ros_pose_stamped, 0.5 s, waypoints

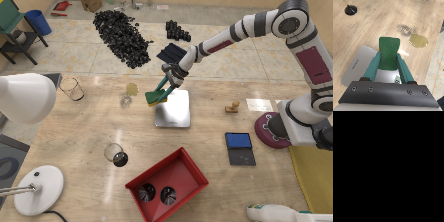R 550 -127 90, 56 22 -80, 36 -93 -1, 44. Camera 523 299 680, -2 -50 -87, -100 -2 3
pose: {position: {x: 0.5504, y: -0.1267, z: 0.0900}, orientation: {x: -0.933, y: -0.172, z: -0.311, w: 0.060}}
gripper: {position: 0.0437}

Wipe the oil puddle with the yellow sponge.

pose: {position: {x: 0.5872, y: -0.1665, z: 0.0781}, orientation: {x: -0.939, y: -0.078, z: -0.335, w: 0.025}}
gripper: {position: 0.0420}
